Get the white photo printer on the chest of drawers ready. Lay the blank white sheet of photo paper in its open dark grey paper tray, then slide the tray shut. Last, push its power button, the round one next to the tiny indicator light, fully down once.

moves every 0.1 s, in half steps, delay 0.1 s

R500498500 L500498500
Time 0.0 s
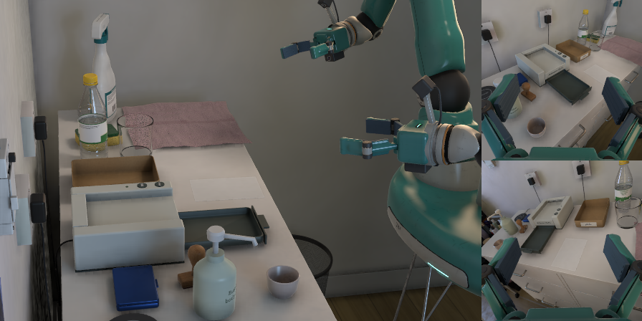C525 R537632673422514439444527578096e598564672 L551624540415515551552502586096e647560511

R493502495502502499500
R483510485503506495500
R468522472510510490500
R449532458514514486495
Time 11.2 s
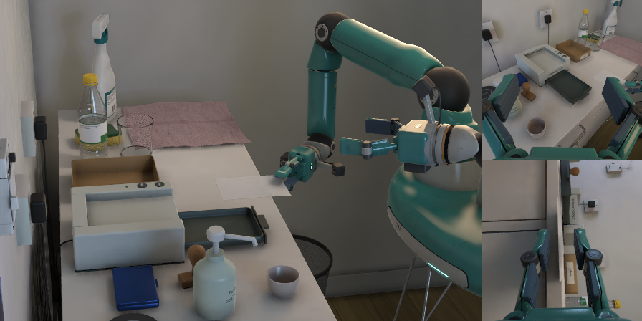C525 R531698641454500411500400501026e561626700 L551624540415515551552502586096e647561511

hold
hold
hold
hold
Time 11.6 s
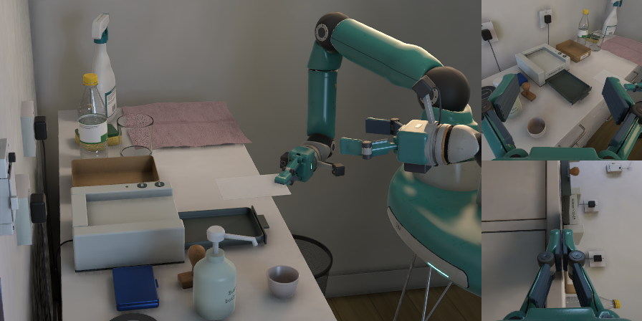C525 R531698641454500411500400501000e561626700 L551624540415515551552502586096e647561511

hold
hold
hold
hold
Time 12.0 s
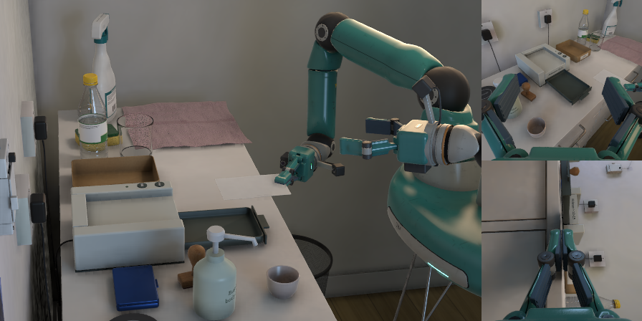C525 R531698641454500411500400501000e561626700 L551624540415515551552502586096e647561511

hold
R500488497
R499474493
R495454484
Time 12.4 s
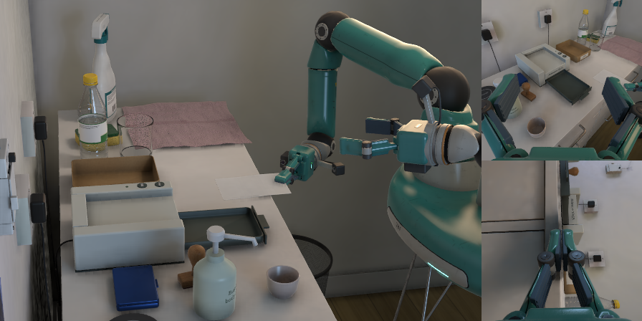C525 R531696640454500411500400501000e561626700 L551624540415515551552502586096e647561511

R490434472
R484426451502500499500
R477430429502500496500
R472442413502500493500
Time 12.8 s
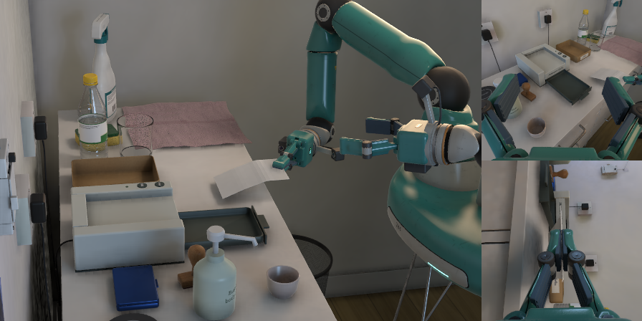C525 R528683632454501411499400499000e560613695 L551624540415515551552502586096e647560511

R468454405501500492500
R467470401501500492500
R466484396502500493500
R466496396502500493500
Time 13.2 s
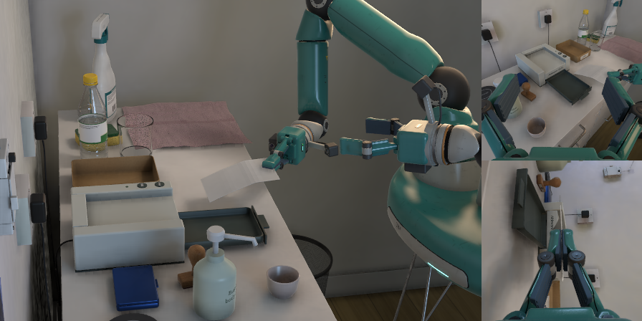C525 R521675612454505411493400498000e552602681 L551624540415515551552502586096e647560511

R467502401501500494500
R474504419501502494500
R481504441502502496500
R488502466
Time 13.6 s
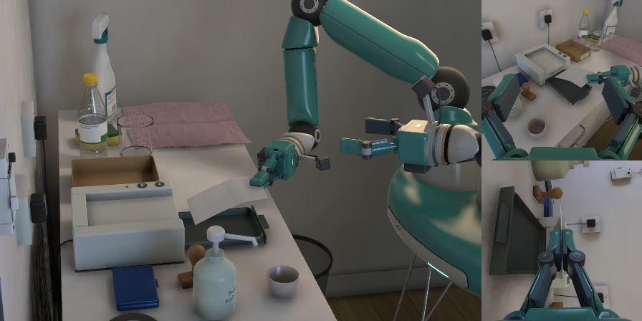C525 R515675592454508411489401497000e543602666 L551624540415515551552502586096e647560511

hold
hold
hold
R500508500501500494500
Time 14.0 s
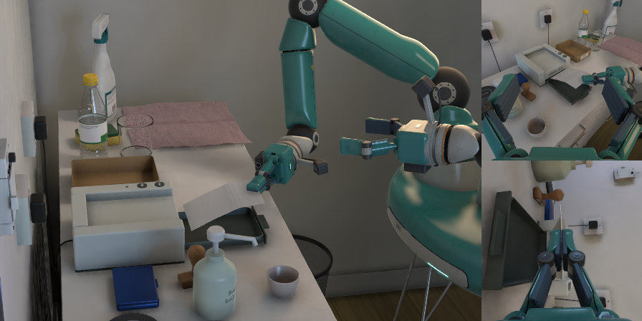C525 R514676590454508412488401497000e542602662 L551624540415515551552502586096e647561511

R496520501502500486500
R493530501504502479500
R490536500506502472500
R490534497506502469500
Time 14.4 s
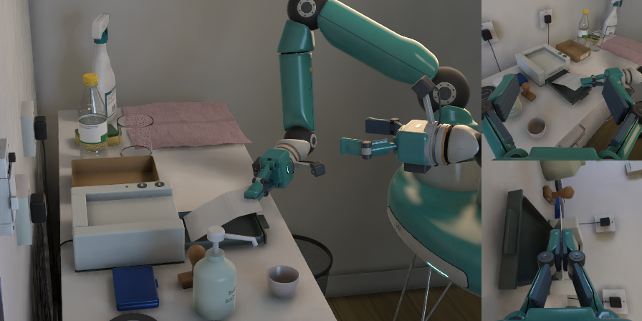C525 R513681590455515412477403495000e541603662 L551624540415515551552502586096e647561511

R489526499506500469500
R492518499507500474500
R494510499507500479510
R496500498505500478508
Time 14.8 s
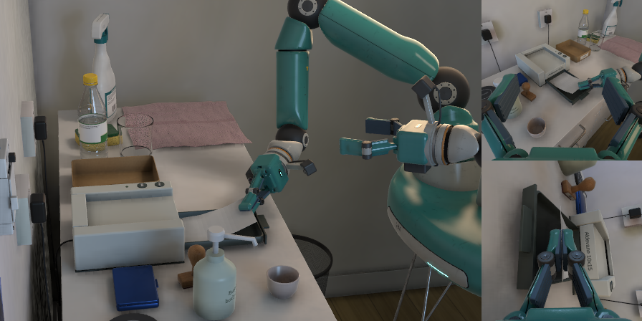C525 R510687589459529413456411491001e541601660 L551624540415515551552502586096e647561511

R494494499506500475500
R494490499506500472500
R494492499506500469508
R494494499506500469500
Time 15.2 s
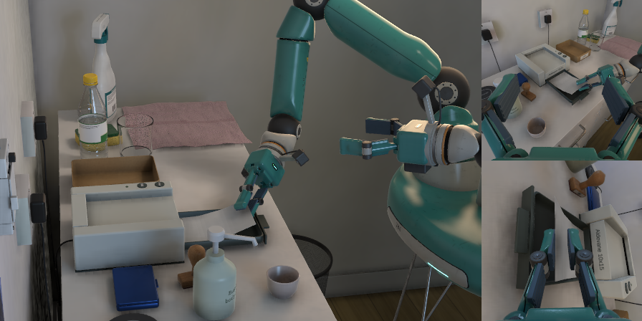C525 R509686589467540415439422487014e544595658 L551624540415515551552502586096e647561511

R496494498508500471500
R502494499506500475500
R507492502504500482500
R517488505503500490500
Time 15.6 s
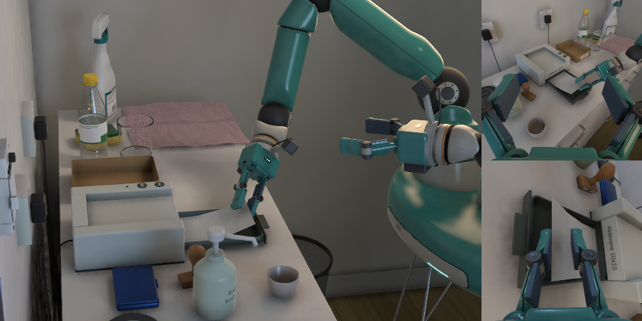C525 R509685589475549417426435484022e547591657 L551624540415515551552502586096e647561511

R526484507
R536482507
R545486508
R549494507
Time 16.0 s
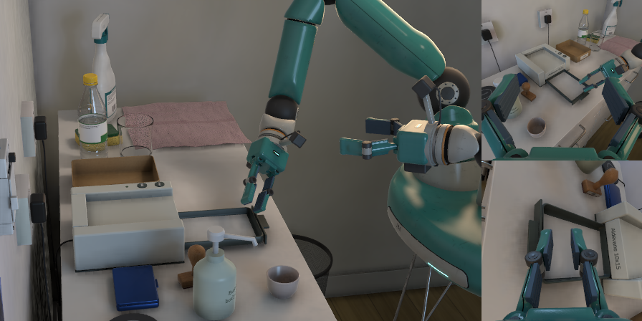C525 R516682590475550417425436484022e550587658 L551624540415515551552502586096e647561511

R551502506497500500500
R545504505
R537502504
R521500501500498500500
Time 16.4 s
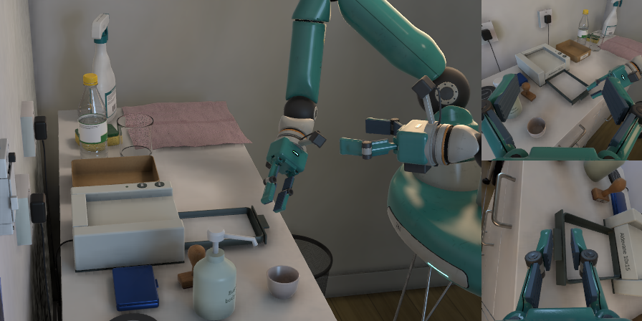C525 R525683591475549416425436485022e551586660 L551624540415515551552502586096e647561511

hold
hold
hold
hold
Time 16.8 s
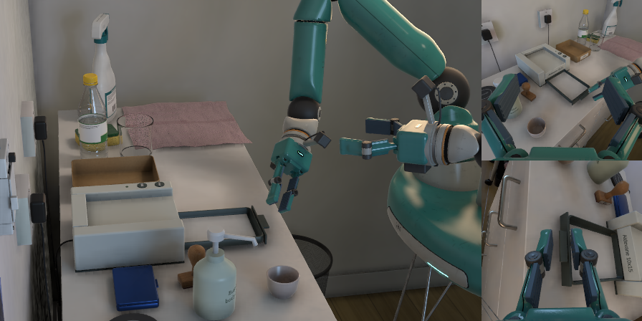C525 R526683591476549416425436484022e551586660 L551624540415515551552502586096e647561511

hold
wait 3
R503512500500500500478
R503526500
R500536500
